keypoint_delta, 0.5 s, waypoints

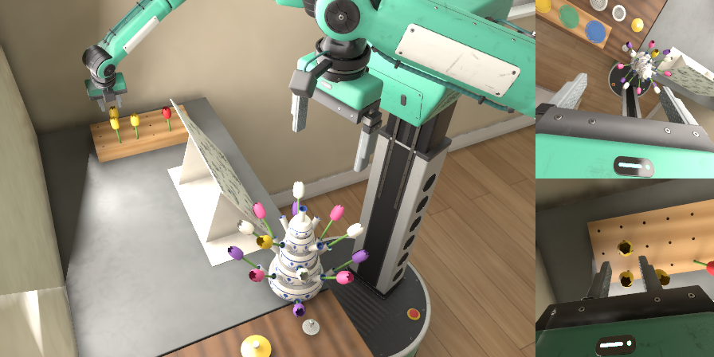R -479 889 1268, -12 93 34, 92 -3 40, 42. L 99 442 547, -1 100 0, -69 -1 73, 110. Base. Camera 1862, 1 69 73, 100 -2 0

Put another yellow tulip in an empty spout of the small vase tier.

R494502508500500500500500500 L500500499502502500502500500 B501500500
